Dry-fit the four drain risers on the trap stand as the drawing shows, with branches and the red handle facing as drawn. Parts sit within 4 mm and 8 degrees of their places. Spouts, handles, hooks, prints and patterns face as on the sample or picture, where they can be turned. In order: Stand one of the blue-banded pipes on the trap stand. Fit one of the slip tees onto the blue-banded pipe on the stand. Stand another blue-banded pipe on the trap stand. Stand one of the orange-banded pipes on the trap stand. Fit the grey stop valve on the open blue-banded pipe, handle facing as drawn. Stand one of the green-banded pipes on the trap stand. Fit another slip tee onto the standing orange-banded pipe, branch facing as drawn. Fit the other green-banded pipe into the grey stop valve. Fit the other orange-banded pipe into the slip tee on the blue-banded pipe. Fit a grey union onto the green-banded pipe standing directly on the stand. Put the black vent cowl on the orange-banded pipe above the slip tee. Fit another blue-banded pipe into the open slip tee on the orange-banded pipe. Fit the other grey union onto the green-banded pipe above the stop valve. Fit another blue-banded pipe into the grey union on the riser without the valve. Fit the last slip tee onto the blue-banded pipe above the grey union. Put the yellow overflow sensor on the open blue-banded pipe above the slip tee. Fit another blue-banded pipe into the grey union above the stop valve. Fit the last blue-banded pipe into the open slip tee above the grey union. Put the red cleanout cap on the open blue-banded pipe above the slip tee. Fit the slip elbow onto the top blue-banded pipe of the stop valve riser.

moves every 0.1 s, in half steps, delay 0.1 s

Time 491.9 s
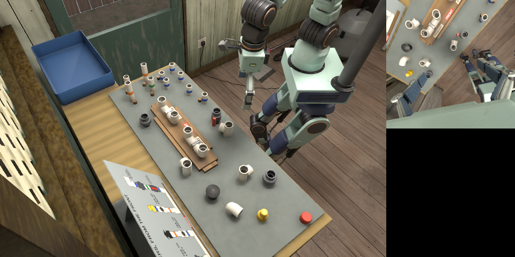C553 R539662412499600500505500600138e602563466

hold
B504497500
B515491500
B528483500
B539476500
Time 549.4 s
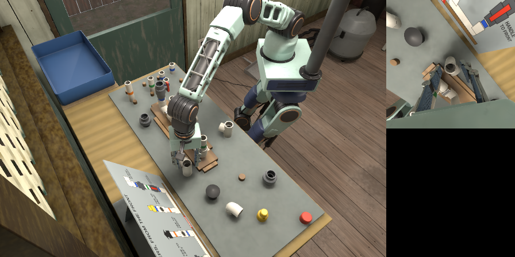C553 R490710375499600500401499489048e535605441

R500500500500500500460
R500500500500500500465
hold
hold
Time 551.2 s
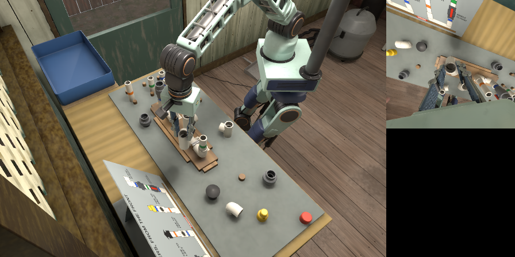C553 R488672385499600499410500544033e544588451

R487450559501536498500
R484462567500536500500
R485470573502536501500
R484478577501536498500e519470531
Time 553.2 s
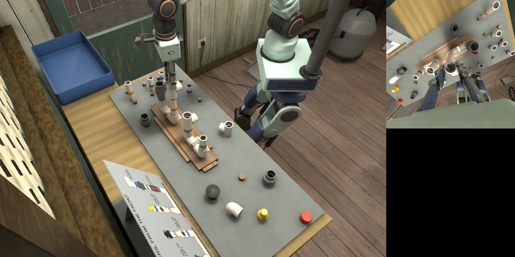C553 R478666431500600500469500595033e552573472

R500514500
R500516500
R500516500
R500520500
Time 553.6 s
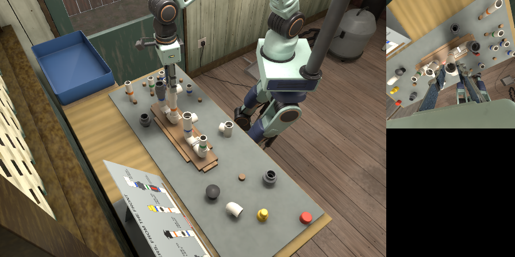C553 R478669432499600500469500595033e552573471

R500526500
R500530500
R500534500
R500536500
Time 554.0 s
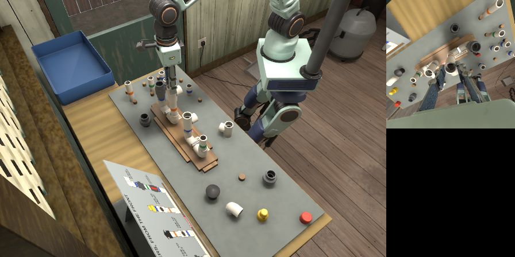C553 R478671432499600500469500595033e551573471

R500538500
R500538500
hold
hold
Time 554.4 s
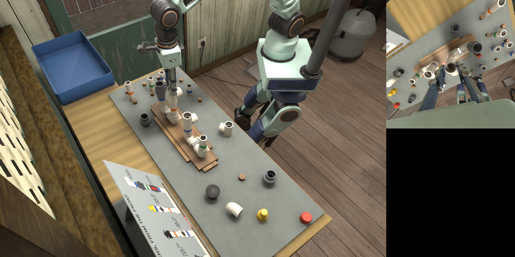C553 R478672432498600499469500595033e551574471

R500518500
R502504501502500497525
R502500501
hold
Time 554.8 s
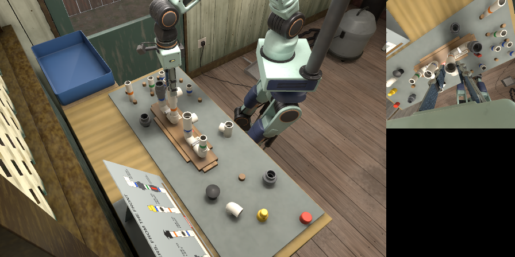C553 R478673432500600500469499595042e551574471

hold
hold
hold
R500496500
R499470502
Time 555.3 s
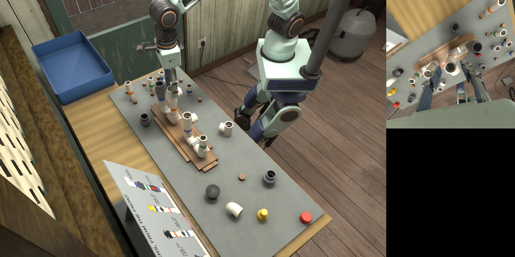C553 R478672432500600500469499595058e551574471

R494444508500498500488
R479446539500494500500
R463466572500490500500
R452494591498490499500
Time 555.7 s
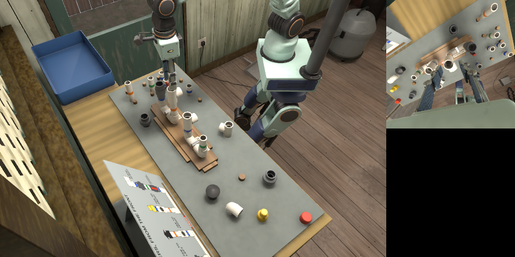C553 R475663437499600501466499594046e552572475

R451516595500490500500
R451530593500490500500
R451534593500490500500
R453540589500490500500
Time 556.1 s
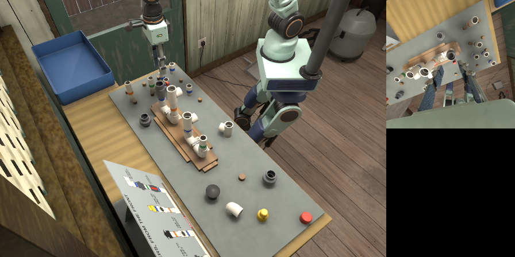C553 R465666457500600500459500591046e545574481

R454546588502490501500
R457554585502490501500
R458564579502490501500
R465576566502490501500
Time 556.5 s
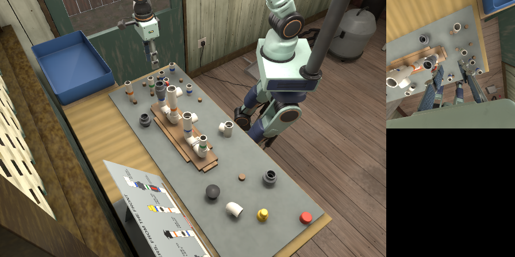C553 R455677476500600500452500588046e536580486

R473584552500490503500
R482576532499492502500
R493562517
R497534505502498501500
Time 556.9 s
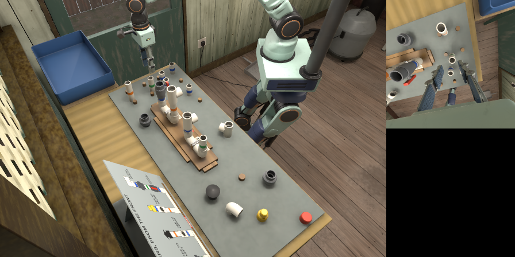C553 R450692486500600500447500584046e529585489

R500512500
hold
hold
R502518501
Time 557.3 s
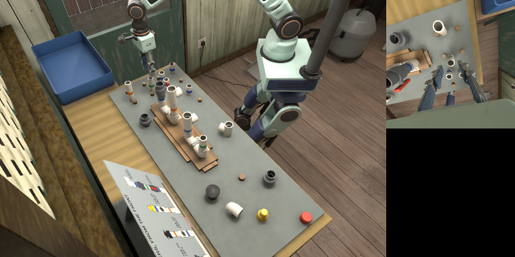C553 R450696486500600500446500584046e528587489

R502540501
R500548500
R500544500e486516492
R500534500e490512493
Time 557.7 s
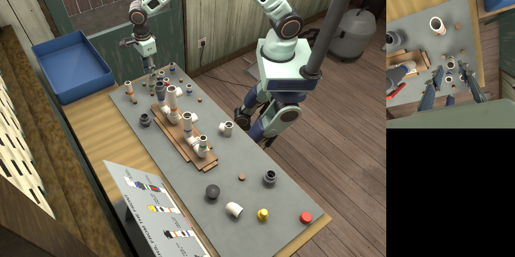C553 R450704486500600500446500584046e525590488

R500524500e492510497
R500512500
hold
hold
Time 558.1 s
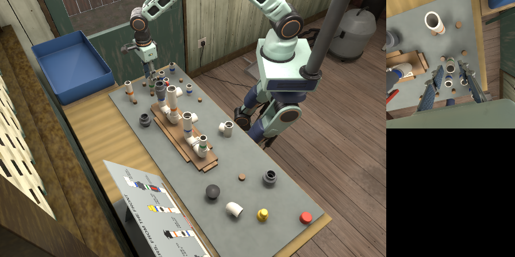C553 R450708486500600500446500584046e524591488

R500500500499498502460
R500500500499498502460
R500500500500500500460
R500500500500500500466
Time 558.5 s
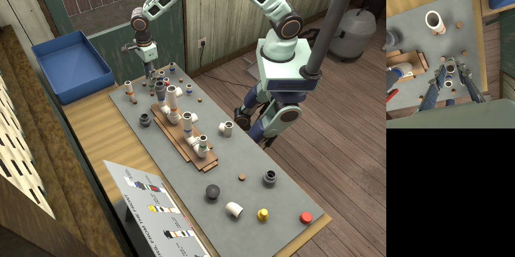C553 R450708486499600500445500584025e524591488

hold
hold
hold
hold
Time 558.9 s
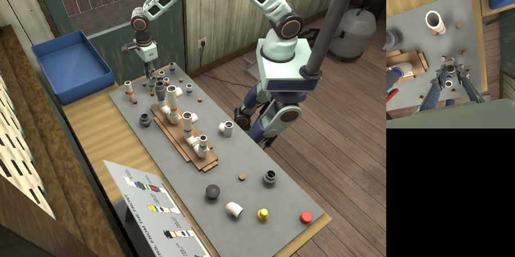C553 R450708486499600500445500584025e524591488

R498472499
R498440499
R502412497
R506400492
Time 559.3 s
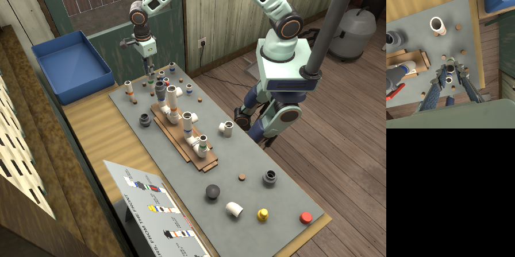C553 R450697486499600500445499584025e528586489

R508398481
R512402469
R517408456
R522416445
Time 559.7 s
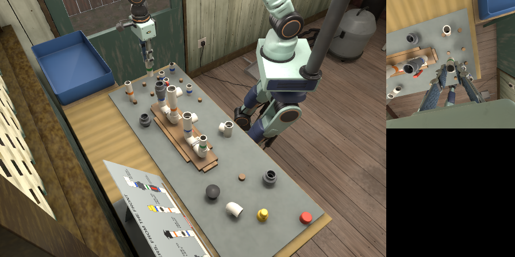C553 R452678481499600500445499584025e534581488

R529430432
R533442423
R535452417
R536460415
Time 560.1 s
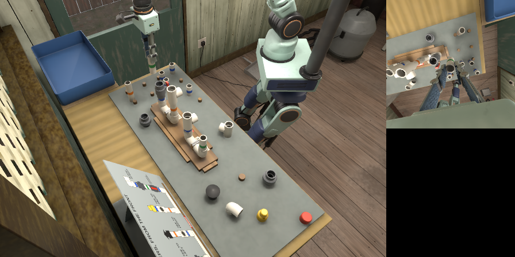C553 R459664466499600500445499584025e542576484

R531482429
R521502451
R510508475
hold
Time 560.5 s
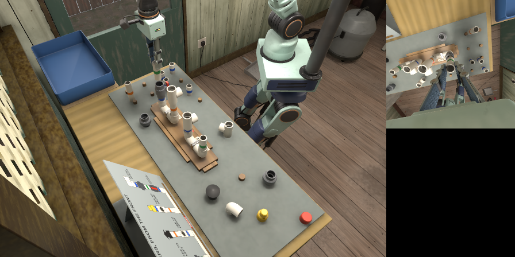C553 R465661453499600500445499584025e547574480

hold
hold
R498516499501502498500
R498530499
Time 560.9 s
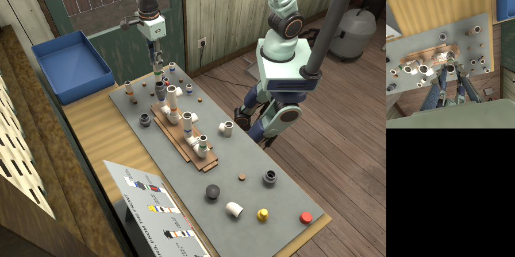C553 R465661453499600500445500584025e547574480

R497530500
R500518503
R502514501
R500516500
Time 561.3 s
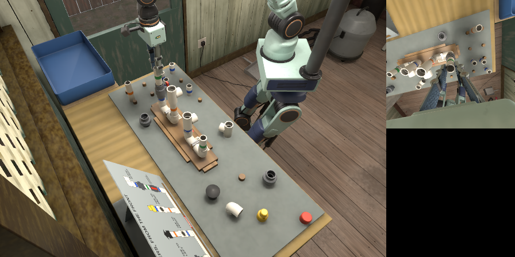C553 R464667453500600500446500584025e545575479

R500518500
R500522500
R500526500
R502530501
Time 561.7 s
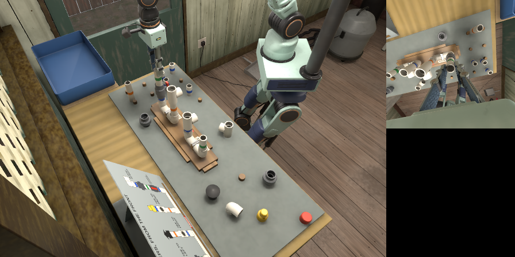C553 R464668453499600500446500584025e544575479

R502534501
R502536501
R500536500
R500534500
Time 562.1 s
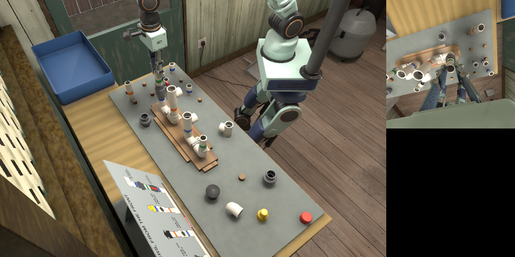C553 R464671453499600500446499584025e544576479

R500532500
hold
hold
R502516501
R502504501501500498521
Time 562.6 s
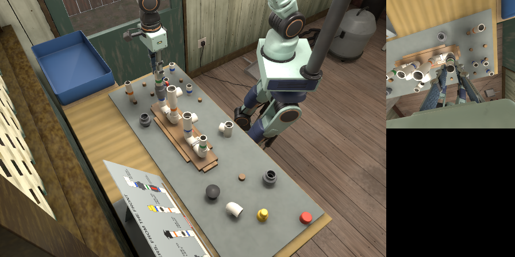C553 R464671453499600500446499584025e544576479

R502500501
R500500500501500498500
R500498500
R500496500
